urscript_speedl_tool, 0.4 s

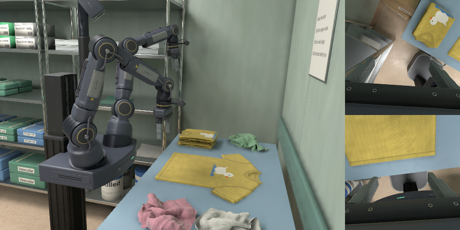R -28 396 1258, 1 100 -1, -31 0 -95, 99. L 25 142 1790, 14 99 3, 16 1 -99, 110. Base. Camera 1409, 1 24 97, 100 -3 0

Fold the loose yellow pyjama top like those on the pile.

speedl(in_tool([0.183, 0.099, 0.024, -0.03, 0.09, 0.19]), a=5) # right
rq_move(40) # right
speedl(in_tool([-0.066, 0.200, 0.072, -0.02, -0.04, 0.12]), a=5) # left
rq_move(37) # left
set_base([0.000, 0.000, 0.000])
